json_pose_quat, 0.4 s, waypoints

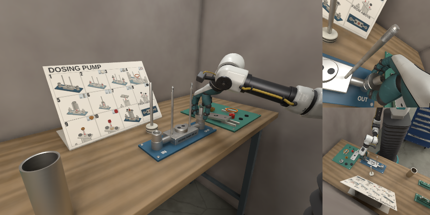R 444 -344 888, 1 1 -100, 80 -60 0, 36, tips 16 21 124, 25 71 125, 6 72 125, -9 40 57, -21 41 52. Base. Camera 305 280 1133, 43 -84 -33, -89 -45 -1
{"arm": {"position": [0.444, -0.344, 0.888], "rotation": [0.000, -0.896, -0.445, -0.005], "gripper": 0.036, "thumb": [0.016, 0.021, 0.124], "index": [0.025, 0.071, 0.125], "middle": [0.006, 0.072, 0.125], "ring": [-0.009, 0.040, 0.057], "little": [-0.021, 0.041, 0.052]}, "base": [0.000, 0.000, 0.000]}

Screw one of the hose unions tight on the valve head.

{"arm": {"rotation": [-0.001, -0.999, -0.040, 0.000], "gripper": 0.021, "thumb": [0.018, 0.052, 0.114], "index": [0.022, 0.055, 0.121], "middle": [0.005, 0.055, 0.119], "ring": [-0.010, 0.042, 0.056], "little": [-0.021, 0.041, 0.051]}}
